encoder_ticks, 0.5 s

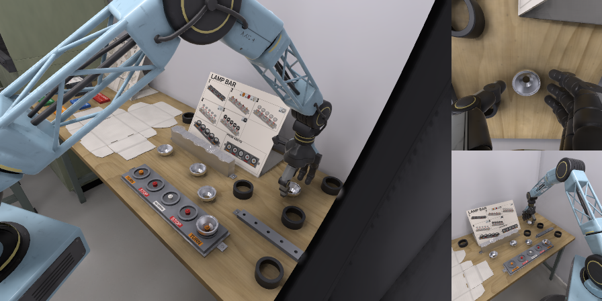R joints 47 50 8 83 -7 46 -11, 643 -521 898, 2 -1 -100, 90 -43 2, 83, tips 0 -54 176, 30 51 179, 0 52 178, -30 51 178. Torso joints 528. Camera -55 -470 1487, 79 22 -58, 30 -95 4
2580,2618,2134,2993,1963,2572,1919,83,0,-54,176,30,51,179,0,52,178,-30,51,178,528

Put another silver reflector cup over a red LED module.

2577,2632,2131,2993,1962,2558,1920,66,0,-45,176,30,42,179,0,43,178,-30,42,178,528
